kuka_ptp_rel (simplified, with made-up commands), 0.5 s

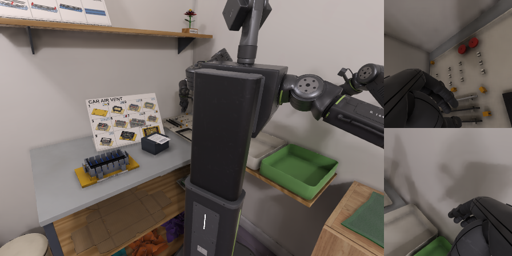R joints -40 67 66 141 106 -73 35, 324 -269 359, -11 51 -85, 98 18 -2, 81, tips 13 -10 103, 18 89 104, 3 90 105, -11 90 102, -24 88 86. L joints 105 2 126 109 -52 -46 -123, 405 521 140, -20 21 -96, -95 -27 14, 11, tips 13 -28 104, 20 -51 106, 6 -51 106, -8 -34 55, -18 -33 50. Torso joints 784. Base. Camera -662 -241 578, 77 49 -40, 55 -83 4

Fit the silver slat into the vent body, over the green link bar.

R: PTP_REL {A1 0.03, A2 -0.04, A3 0.06, A4 0.00, A5 0.06, A6 -0.07, A7 -0.02}
L: PTP_REL {A1 -9.24, A2 10.60, A3 1.03, A4 -12.64, A5 7.66, A6 -15.07, A7 -13.02}
L: GRIP(11.0)
